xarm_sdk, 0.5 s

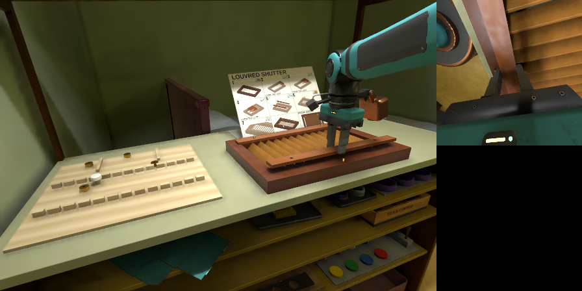R 566 -34 70, 0 0 -100, 96 26 0, 31. Base. Camera -43 322 346, 93 -2 -37, -4 -100 -7
arm.set_servo_cartesian([566.1, -33.7, 70.4, -179.8, 0.0, 105.3])
arm.set_gripper_position(242)
base.move(0.0, 0.0, 0.0)

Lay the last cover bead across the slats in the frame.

arm.set_servo_cartesian([566.6, -33.1, 57.4, -180.2, 0.0, 105.3])
arm.set_gripper_position(0)
